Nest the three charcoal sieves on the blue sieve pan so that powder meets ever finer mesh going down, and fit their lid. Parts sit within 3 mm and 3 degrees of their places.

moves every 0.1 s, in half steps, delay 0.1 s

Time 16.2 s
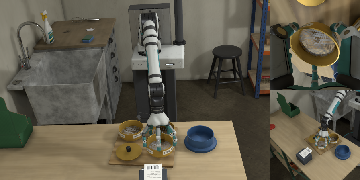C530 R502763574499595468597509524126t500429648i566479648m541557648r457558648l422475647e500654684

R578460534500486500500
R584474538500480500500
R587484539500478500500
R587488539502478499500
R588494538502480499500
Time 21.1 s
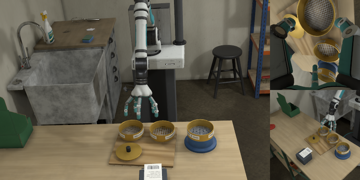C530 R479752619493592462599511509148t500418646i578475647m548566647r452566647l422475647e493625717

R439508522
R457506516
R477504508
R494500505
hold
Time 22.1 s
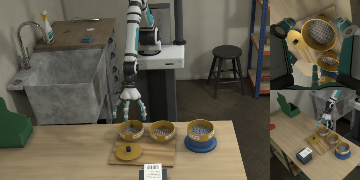C530 R466758621492593465599511507148t500418646i578475647m548566647r452566647l422475647e487626714

R496560491
R499558498
R499546503500500500500
R499530503
R499514503
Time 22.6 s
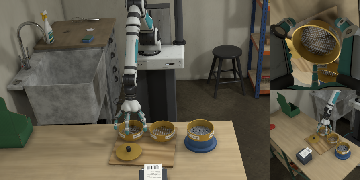C530 R466773619493595470599509507148t500418646i578475647m548566647r452566647l422475647e485635702

hold
hold
hold
Rt500507501i494502501m496495501r504494501
Rt500513502i488504502m493490502r507490502
Rt500513502m493490502r507490502
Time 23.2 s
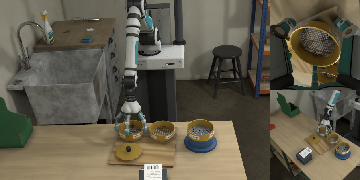C530 R466774619493595470599509507141t500422647i575476647m547564647r454563647l422475647e484636701

Rt500510501i490503501m494492501r506492501
Rt500510500i492502500m495494500r505493500
Rt500511500i490503500m494492500r506491500
Rt500513500i488503501m493490501
Rt500515500i485504501
Rt500518500r507491501
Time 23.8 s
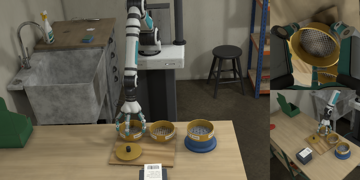C530 R466775619493595470599510507126t500430648i567479648m541558648r457558648l422475647e484636701

Rt500520500i486503500r508491501
hold
hold
R501480502
R503460501
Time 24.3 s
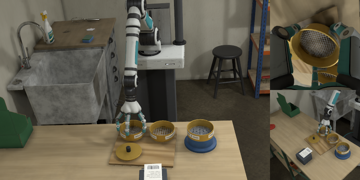C530 R466774619493595471599510507127t500433648i565480648m540560648r456561647l422475647e484636701

R510438498
R522424496
R541420490500496500500
R559426486500492500500
R575442481500490500500
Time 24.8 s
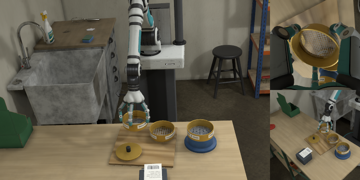C530 R473756617494595470599510509127t500433648i564480648m540560648r456561647l422475647e489629710

R584456476500486500500
R589468474500484500500
R592476475499482498500
R595484476499480498500
R593488477502480499500
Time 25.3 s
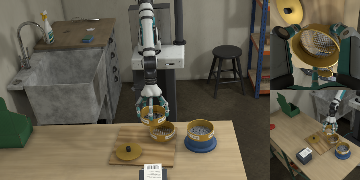C530 R498747610498595469597510524127t500433648i564480648m540560648r456561647l422475647e497627712

R593492477500480500500
R595492476499480498500
R595494476499480498500
R594494474499482498500
R594496474499484498500
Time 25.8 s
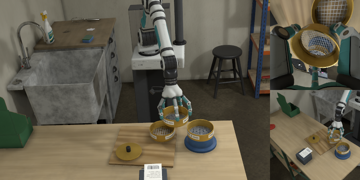C530 R524746602503595470591510541127t500433648i564480648m540560648r456561647l422475647e506631707

R592498475499488498500
R585502478499492498500
R576502482
R558502486500498500500
R538502491
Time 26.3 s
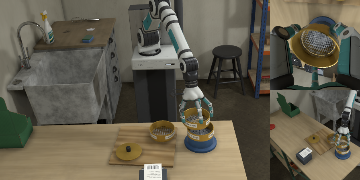C530 R548747595506595471587510548127t500433648i564480648m540560648r456561647l422475647e515638700

R518502496
hold
hold
hold
R495508504
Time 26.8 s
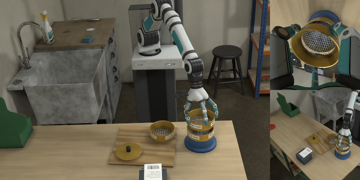C530 R552748594506595471587510549127t500433648i564480648m540560648r456561647l422475647e518640698

R495518504
R495518504
R497512503
R497510503
R499510503
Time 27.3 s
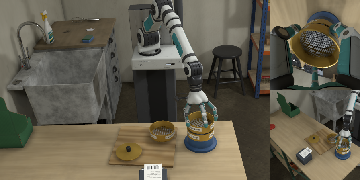C530 R551752594506595471587510549127t500433648i564480648m540560648r456561647l422475647e518642697

R498508501
R499508503
R497504503
hold
hold
Rt500513500i491502500m496491501r507491501
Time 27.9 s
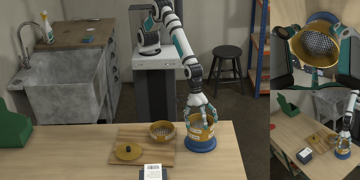C530 R551755594506596471587510549127t500433648i564480648m540560648r456561647l422475647e518643696

R499498503t500504500i497501500m499497500r502497500
R499496503t500499500i501500500m501500500r500500501
R498492501m501500500r500501500l499500500
R496476502t500499500i501500500m501501500l498499500
R492458506r500501500
R472444515t500497500i503499500m501503500r498502500l497499500
R448442526t500491500i509497500m505505500r496504500l495498500
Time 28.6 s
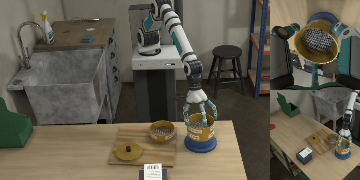C530 R550749595506595471587510549131t500431648i565480648m541561648r455563647l420474647e518641698

R426456536497504499500t500489499i511496499m506505499r497503500l496499500
R413474545496508500500t500491499m505503499r499501500l499500500
R407488547493510499500t500495499i505498499m502501499l502501500
R405498546493512499500m501500499l503501500
R407512546493514499500t500499499
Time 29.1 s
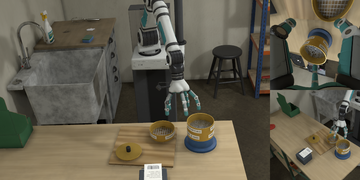C530 R528741606505594466590511543147t500419647i577476647m547566647r452566647l417473647e508629710

R413528545493512499500l502500500
R426542539495510498500m501500500l502501500
R437548531497506499500l503501500
R456544523498504501500i501499500
R474534514
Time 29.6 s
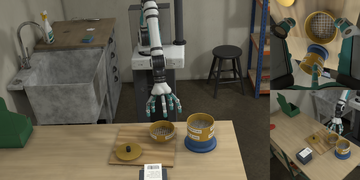C530 R508751615503592461593511534148t500419646i577475647m548566647r452566647l421475647e501625716

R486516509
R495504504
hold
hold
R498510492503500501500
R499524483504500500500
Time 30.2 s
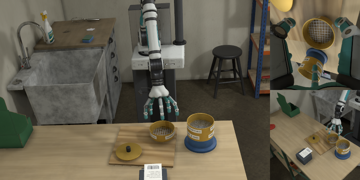C530 R506754617502592461593512534148t500419646i578475647m548566647r452566647l422475647e500626714

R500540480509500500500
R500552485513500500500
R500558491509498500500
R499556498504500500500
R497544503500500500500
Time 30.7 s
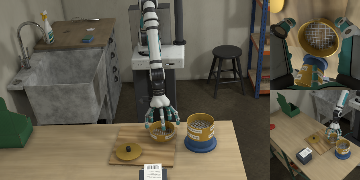C530 R506767612502595469593509535148t500419646i578475647m548566647r452566647l422475647e500634703

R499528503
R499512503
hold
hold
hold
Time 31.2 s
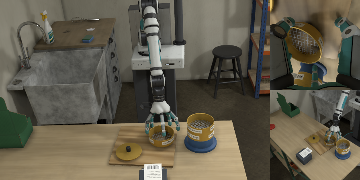C530 R506774612502595469593509535148t500418646i578475647m548566647r452566647l422475647e501637698

R498478501
R498456501
R497436503
R497426503
R498434501
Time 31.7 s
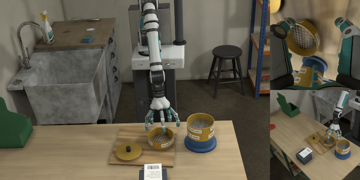C530 R506766612502595469593509535148t500418646i578475647m548566647r452566647l422475647e500633703

R498452501
R498474501
hold
hold
R499498503
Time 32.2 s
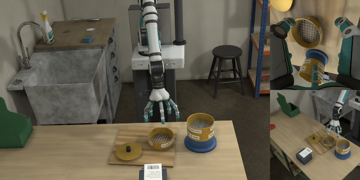C530 R506755612502595469593509535148t500418646i578475647m548566647r452566647l422475647e500629709

R498498501
R497502488
R494506472
R491512456
R489518448500498500500
R490534454
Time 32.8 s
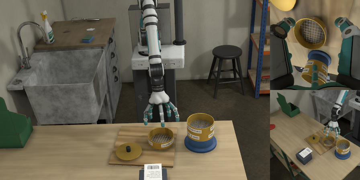C530 R505757606502595469593509535148t500418646i578475647m548566647r452566647l422475647e500632704

R490548465
R494554483
R498552496
R499540503
R499528503
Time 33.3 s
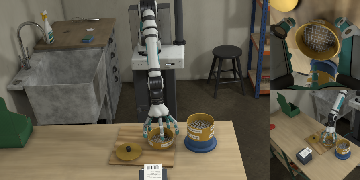C530 R503770598502595470593509536148t500418646i578475647m548566647r452566647l422475647e499642693

R499514503
hold
hold
Rt500508501i495502500m496495500r503496500
Rt500513502i489504502m492490502r507490502
Rt500513502i489504502m492490502r507490502
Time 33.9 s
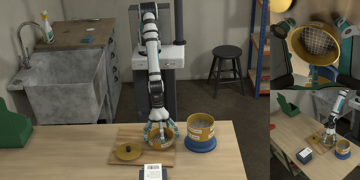C530 R504774598502595469593509536145t500420647i577475647m548565647r452565647l422475647e499644691

Rt500511501i490503501m493491501r507491501
Rt500511500i493502500m495493500r505493500
Rt500512500i493502500m494491500r507491500
Rt500514500i491502500m492488501
Rt500516500i489503500m492487501r507491501
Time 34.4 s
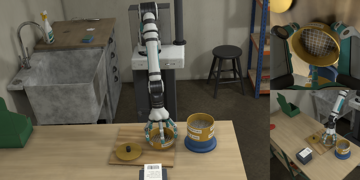C530 R503774598502595469593510536126t500430648i567478648m541558648r457559648l422475647e499644691

Rt500519500
Rt500521500
Rt500523500i491502501m493487501
hold
R499496503
R499480503
R499458503
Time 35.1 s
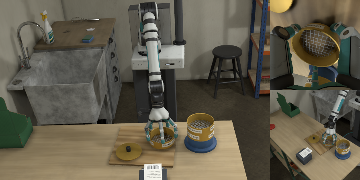C530 R503774598502595469593510536126t500433648i566479648m541559648r457561647l422475647e500644691

R501430502
R505410502500498500500
R515400500500496500500
R526398499500492500500
R541404498500490500500
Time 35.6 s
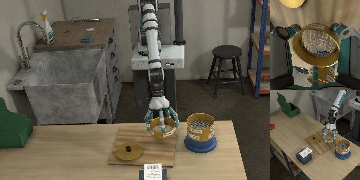C530 R505758598502595469592510537127t500433649i565480648m541560648r457561647l422475647e500636700

R558416497500488500500
R580442496500486500500
R593466496500486500500
R599482496500486500500
R601490495499488498500
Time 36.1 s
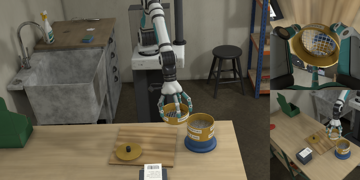C530 R521737597505595470588510547127t500433649i565480648m541560648r457561647l422475647e506631706

R595500496499492498500
R584504496500494500500
R565506498
R544504499
R521500501
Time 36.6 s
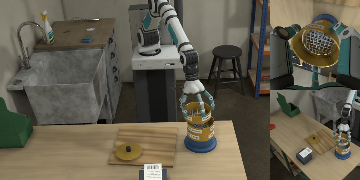C530 R549737595507595470583511554127t500434649i565480648m541560648r457561647l422475647e515636702

R503498503499500498500
hold
hold
R496506502
R496516500
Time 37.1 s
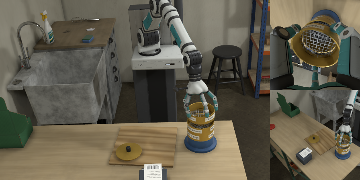C530 R552738594508595470584510554127t500434649i565480648m541560648r457561647l422475647e516637702

R496518500501500502500
R498512501
R499508503
R496508502
R496510502
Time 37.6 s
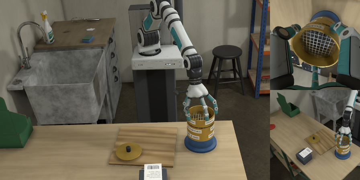C530 R551743594507595471583511554127t500434649i565480648m541560648r457561647l422475647e517639700

R496510502
R499504503
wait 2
Rt500515500i494501500m495489501r506491501
Rt500505500i498500500m498496501r502497501
R499498503t500499500i501500500m500501500r500501500
R499494503l499500500
R496480502i501500500m501500500r500501500l498499500
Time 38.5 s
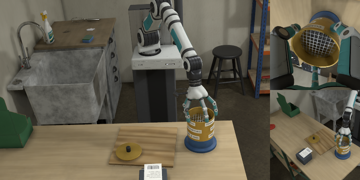C530 R551745594507595471583510554129t500432649i566479648m541561648r456562647l422475647e517639699

R496462502t500499500m501500500r499501500
R497446503t500497500i503499500m502502500r498502500l497499500
R499440503t500491500i508497500m505506500r496504500l495498500
R499446503t500490499i509496499m505505500l497499500
R499462503t500491498i508497498m504503499r498501499l499500500
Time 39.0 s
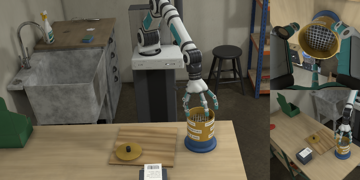C530 R551734594507595470583511554137t500428649i569478648m544564648r454565647l418473646e516636702

R498478501l502501500
Rt500497499i503499499l502501500
Rl502501500
Rl502501500
R497496503t500502500i498500500m500499500r502498500
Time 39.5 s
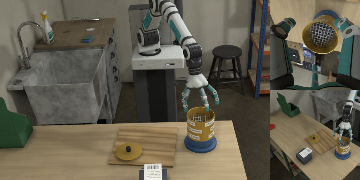C530 R551729594507595471583511554147t500418647i577475647m548567647r452566646l419474647e515635704

R488484503t500506500i495501500m498496500r504495501l504501500
R476474500t500509500i492503500m496493500r505492500l507502500
R447484496t500510500i490503500m494492500r506491500l509503500
R420502493499502498500i489504500m494491500r507491500l510503500
R402514493499506498500t500505500i489504500m493491500r507491500l510503500
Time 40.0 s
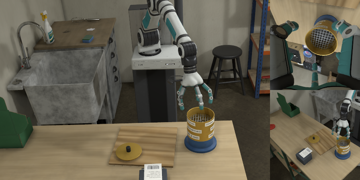C530 R543727593507595470584510554128t500429647i568478647m543559647r458557646l427477647e513634705

R397520493497510499500t500504500i489504500m493491500r507491500l511503500
R397522493496514500500t500505500i489503500m493491500r507490500l511503500
R399524492494518501500t500507500i489503500m493491500r507490500l511504500
R400526494494520501500t500508500i489503500m493491500r507490500l511504500
R400528494494522501500t500509500i489504500m493490500r507490500l511504500
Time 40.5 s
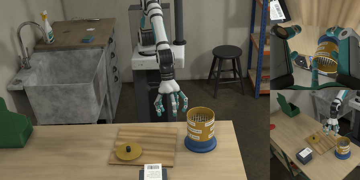C530 R515733590504594466590511543100t500437647i552483647m533546647r469543646l443482647e504632704

R399530492493524499500t500508500i489504500m493490500r507490500l511504500
R399532492493526499500t500509500i489504500m493490500r507490500l511504500
R400536494494524501500t500509500i488504500m493490500r507490500l512504500
R403540495492522502500t500511500i488504500m493490500r506492500l512503500
R406544493494520501500t500511500i495501500m497495500r503496500l512503500
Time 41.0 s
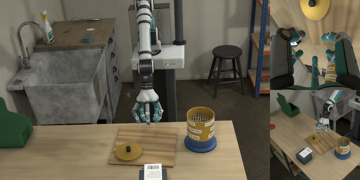C530 R488743588497592461597513521067t500451647i536489647m523532647r479529647l460487647e495634702

R409548494496516500500t500511500i495501500m497495500r502497500l505501500
R418552494496512500500t500511500m498497500l505502500
R432552496496508500500t500503499i498501499m498498499l502501499
R453544498t500505498i492503497m494492497r505493497l510504497
R471534498t500502500i500501500m499499500r501500500l502501500
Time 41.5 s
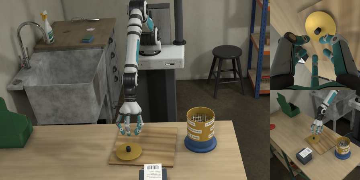C530 R466757586492590458599513509050t500464646i529490646m518525647r482525647l469490646e486641695

R485518500t500503501i501500501
Rt500503501m502503501r498503501
Rt500504499i495501498m497496498r503495498l506502498
Rt500502500i501499500m501501500r499500500l499500500
hold
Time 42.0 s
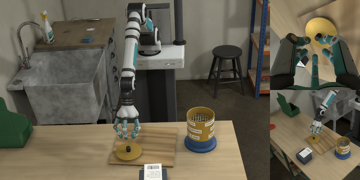C530 R463760585492590458599513509042t500469646i527491646m516522646r484523645l473492646e484644693

Ri503499501
R498504496t500502500i498501501m498498501r501498501l503501501
R498518486t500505500i496501500r502497500
R496538482i496502500m497496500r503497500l505501500
R496554486t500505498i494502497m496495497r504495497l506502497
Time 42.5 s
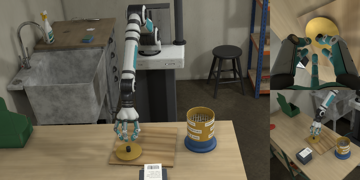C530 R463763583492590458599513509039t500473647i526491647m516522647r484522646l474492647e484646691

R497554495t500501500i499500500m499499500r501500500l501500500
R500544500r500500501
R501526502i501500501m501501501
hold
hold
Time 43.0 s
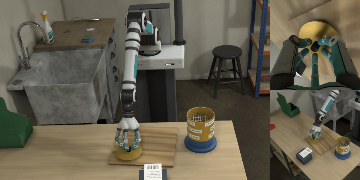C530 R463775581492590458599513509035t500474647i524492646m515521647r485521647l476492647e483653685

hold
Rt500504500i497501500m498497500r502497500l504501500
Rt500505500i496501500m497496500r503495500l505502500
Rt500505500i496501500r503495500l506502500
Rt500505500i496501500m497496500r504495499l506502499
Rt500505500i496501500m497496500r504495499l506502499
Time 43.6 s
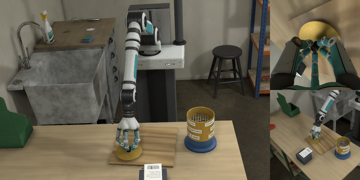C530 R463775582492590458599513509026t500479647i521493646m512517647r488517647l480494647e483653685

Rt500501500i496501500m497496500r503496500l506502500
Ri496501500m497496500r503496500l501500500
Rt500502499i499500499m499498499r501499499l502500499
Rt500509496i491503495m494492494r505492494l510503494
R498500501t500515493i484506490m490486489r510486489l518506489
Rt500513494m491487491r509487491
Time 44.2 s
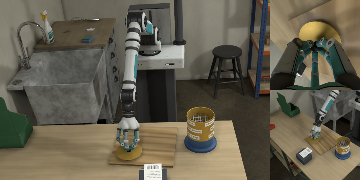C530 R463775582492590458599513509018t500482647i518494646m510514647r490513646l483495647e483653685

Rt500512494i486505492
hold
Rl516504491
hold
R499488503
R502468504
R514444502t500512493i485504492m491487491r509487491l517505490
R534426506
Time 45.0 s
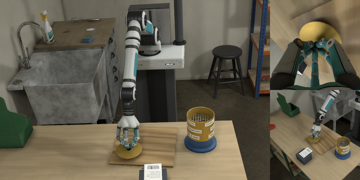C530 R463771582492590458599513509017t500483647i517495646m509513646r491513646l484495646e483652686

R553420510500498500500t500514492i483505490m489485489r510485489l519506488
R567422511500494500500t500515491i481506488m488483487r511483487l521506487
R577428513502490499500t500516491i480506488m487482487r512482487l522506486
R583432512502488499500
R586436515500486500500
